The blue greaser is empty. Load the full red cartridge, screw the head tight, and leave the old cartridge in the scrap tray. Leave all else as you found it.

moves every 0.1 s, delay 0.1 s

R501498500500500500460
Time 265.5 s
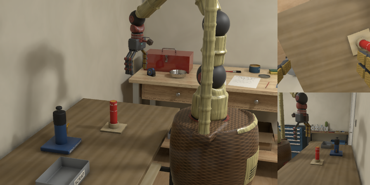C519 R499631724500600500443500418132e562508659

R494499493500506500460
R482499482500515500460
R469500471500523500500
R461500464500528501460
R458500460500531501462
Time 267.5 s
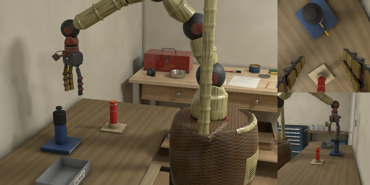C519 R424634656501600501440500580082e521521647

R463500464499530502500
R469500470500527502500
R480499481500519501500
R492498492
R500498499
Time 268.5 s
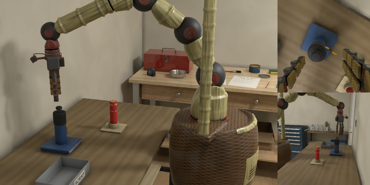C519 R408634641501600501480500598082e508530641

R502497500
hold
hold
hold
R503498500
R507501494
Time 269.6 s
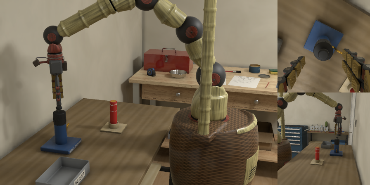C519 R412638637501600501478499598082e509529639

R502540501500499500500
R503539500
R502530500500499501500
R502521500500499501500
R502509501
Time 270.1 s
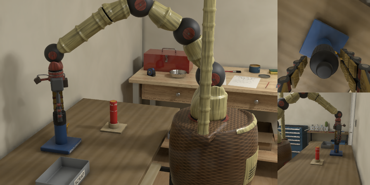C519 R411658637501600501477499597073e503536639

hold
hold
R501497500500500500473
R501499500
hold
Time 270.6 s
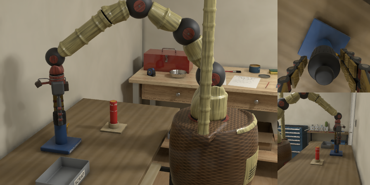C519 R412660637500600501477499597073e502537639

hold
hold
hold
hold
hold
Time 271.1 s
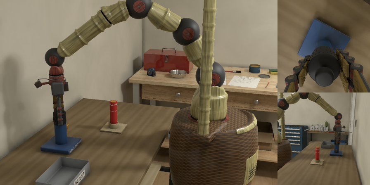C519 R411661637501600501477499597054e502537639

hold
hold
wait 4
R503497500
hold
hold
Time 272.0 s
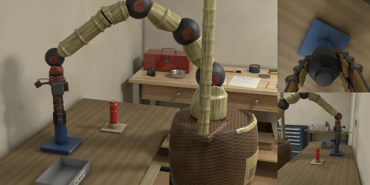C519 R411661637501600501477499597054e502537639

R503497500499477500500
R503497500499454500500
R503497500499440500500
R503497500500438500500
R503497500500439500500
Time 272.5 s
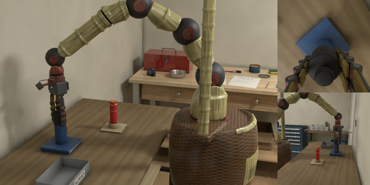C519 R411661637500600501433499575054e503537639

R503497500499439499500
R503497499500439499500
R503497499500439499500
R503497499500440499500
R503497499500440499500
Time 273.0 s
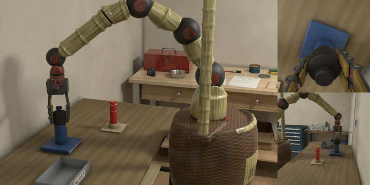C519 R411660637499600501402499479054e503536639

R504497499500440499500
R504497499500439499500
R504497499500439499500
R504497499500439499500
R504497500501440499490
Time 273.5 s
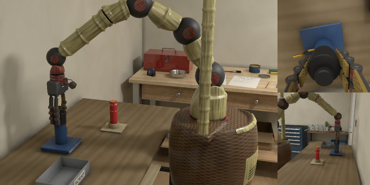C519 R411660637498600499469499405054e504536639

R504497500501440499500
R504497500501440499500
R504497500501439499500
R504497500501439499500
R504497500501439499500
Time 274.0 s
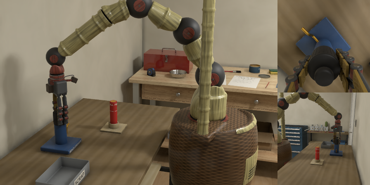C519 R411660637499600498566499425054e503537639

R504497500501440500500
R504497500501440500500
R504497500501439500500
R504497501501439500500
R504497501501439500500
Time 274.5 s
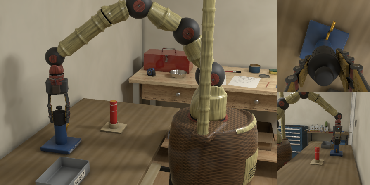C519 R411660637500600499598500519054e503537639

R503497501500440500500
R503497501500440500500
R503497501500443500512
R503497500500461500500
R503497500500482500500
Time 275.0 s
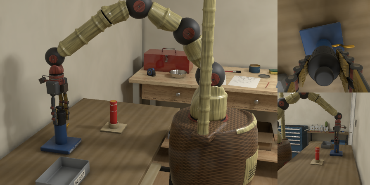C519 R411660637501600500535500594054e503537639

hold
R503497500500503500500
R501498500500522500500
R500499501500541500500
R501499501500553500500
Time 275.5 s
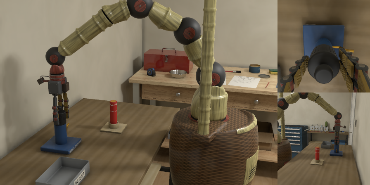C519 R412660637501600500530500595066e503537639

R501499500500555501500
R502498500501556501500
R502498500501555500500
R502498500500555500500
R501498500500555500500
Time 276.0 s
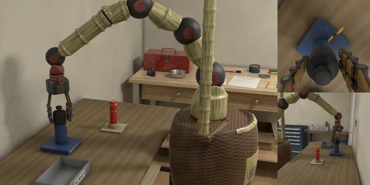C519 R412660637500600500595500532066e503537639

R501498501500556500500
R501498501500556500500
R502498500500556501500
R502498500501555501500
R502498500500555500500
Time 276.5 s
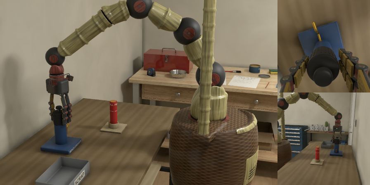C519 R412660637500600499580499440066e503537639

R502498500500555500500
R501498501500556500500
R501498501500556500500
R502498500500555501500
R502498500500555501500
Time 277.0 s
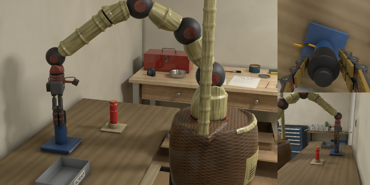C519 R412660637500600500496500400066e503537639

R502498500500555500500
R501498501500556500500
R501498500500556500500
R502498500500555500500
R502497500500555500500
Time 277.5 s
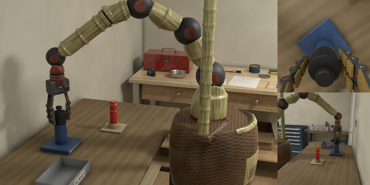C519 R412660637500600500416500446066e503537639

R502498500501555500500
R501498500501556501500
R502498500500552501480
R502498501500535501500
R502498501500516500500
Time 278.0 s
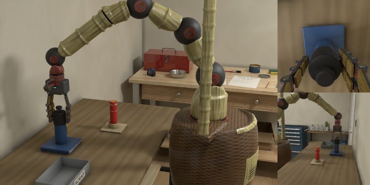C519 R412660637500600501407500538066e503537639

hold
hold
hold
R503498499
hold
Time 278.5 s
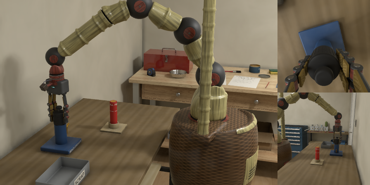C519 R411660637500600501414500550054e503537639

hold
hold
R503498499500478500500
R503498499500457500500
R503498499500445500500
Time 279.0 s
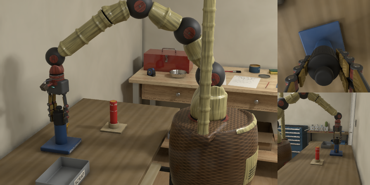C519 R411660637500600501410499543054e503537639

R503498499500444499500
R503498499500443499500
R504498499500443499500
R504498499500443499500
R504498499500444499500
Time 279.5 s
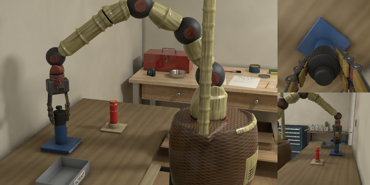C519 R411660637499600500413499451054e504537639

R504498499500444499500
R504498499500444499500
R504498499500443499500
R504498500500443499500
R505498500501443499500
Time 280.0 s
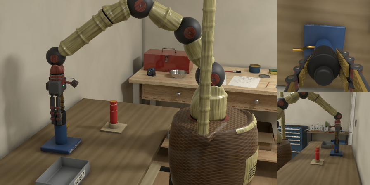C519 R411660637498600499491499400054e504537639

R505498500501444499500
R504498500501444499500
R504498500501444499500
R504498500501443499500
R504498501501443499500
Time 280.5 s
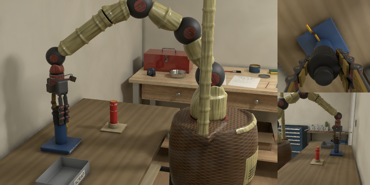C519 R411660637499600499577500436054e504537639

R504498501501443499500
R504498501501444499500
R504498501501444500500
R503498501500444500500
R503498501500443499500
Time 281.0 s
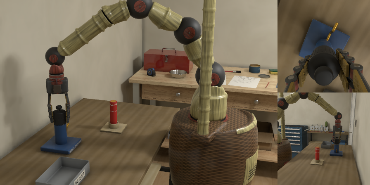C519 R411660637500600499596500527054e503537639

R503498501500443499500
R503498501500444499500
R503498501500447499512
R503498500500464500500
R503498500500483500500
